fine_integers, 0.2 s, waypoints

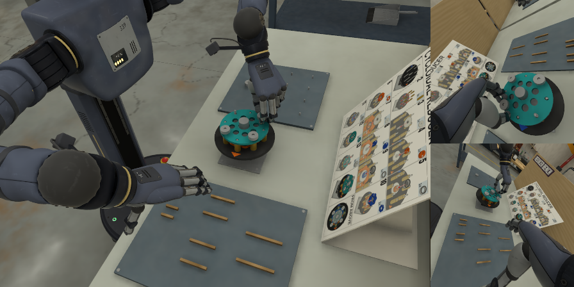R 540 -359 193, 0 0 -100, 34 94 0, 96, tips 15 -26 115, 21 119 115, 4 121 117, -12 121 113, -28 117 92. L 552 15 115, 0 0 -100, -78 63 0, 26, tips 15 -27 124, 24 -67 126, 6 -67 125, -10 -40 63, -21 -39 57. Base. Camera 830 -571 707, -41 55 -73, 85 51 -9
53963,-35883,19302,5450,30919,11,9600,1511,-2634,11476,2137,11937,11519,401,12051,11661,-1203,12060,11277,-2824,11716,9197,55217,1488,11531,13571,-28298,8,2577,1469,-2665,12433,2424,-6740,12563,600,-6745,12505,-1013,-3971,6256,-2142,-3914,5705,0,0,0

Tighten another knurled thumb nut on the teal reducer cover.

53950,-35941,19186,5459,30924,15,9600,1492,-2590,11455,2134,11940,11515,403,12018,11651,-1199,12063,11272,-2800,11722,9188,55217,1377,11416,18941,-25025,15,2558,1494,-2662,12430,2425,-6705,12563,600,-6813,12508,-1013,-3971,6456,-2154,-3915,5939,2,-3,3
